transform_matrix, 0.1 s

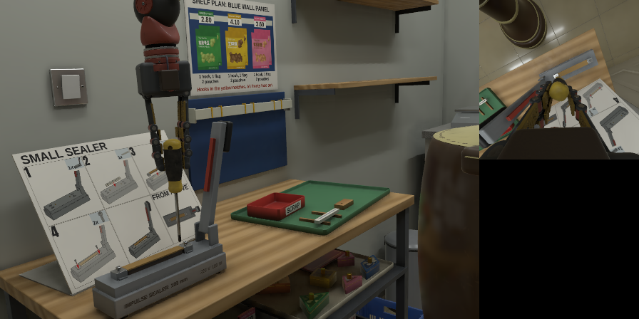R 497 404 246, -1 -1 -100, 3 100 -1, 31. Camera -318 636 380, 90 -41 -17, -42 -90 -5
matrix: -0.999 0.030 -0.014 0.497 0.030 0.999 -0.011 0.404 0.013 -0.012 -1.000 0.246; gripper: 0.031

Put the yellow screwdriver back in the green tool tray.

matrix: -0.869 0.495 -0.012 0.497 0.496 0.868 -0.011 0.403 0.005 -0.015 -1.000 0.248; gripper: 0.022
